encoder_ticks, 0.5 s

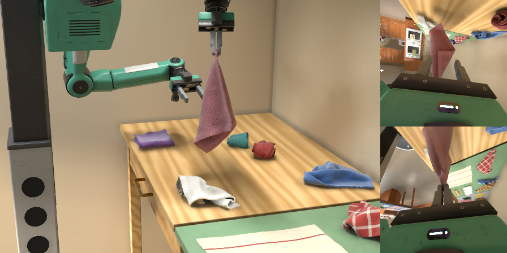R joints 102 8 -110 102 107 -100 15, 456 -40 556, -14 -50 -86, 96 -26 0, 5. L joints -5 15 5 101 87 -88 97, 448 178 352, 10 -94 -32, 99 11 0, 57. Torso joints 884. Base. Camera -76 -1675 846, 25 92 -30, 96 -26 0
3208,2138,795,3205,3260,914,2216,5,1987,2220,2103,3193,3035,1049,3149,57,884,0,0,2048

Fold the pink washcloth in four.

3196,2153,802,3180,3319,923,2339,5,1956,2166,2083,3251,2988,1120,3192,54,884,0,0,2048
